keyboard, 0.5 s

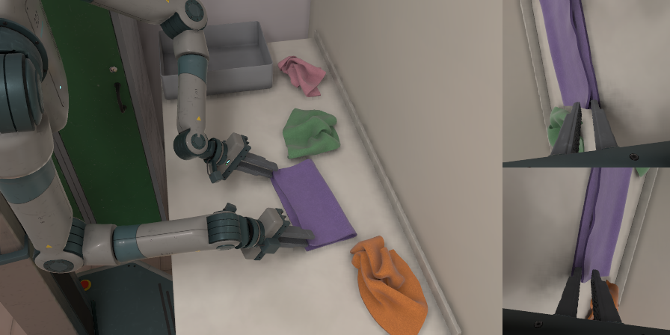R 121 999 688, 74 59 32, 54 -81 24, 18. L 40 999 920, 79 58 19, -57 81 -14, 18. Base. Camera 1029, -1 73 68, 100 1 0

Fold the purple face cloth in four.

R> a23 r32 s7 k1 j2 z14 L> a27 r26 s8 j2 z13
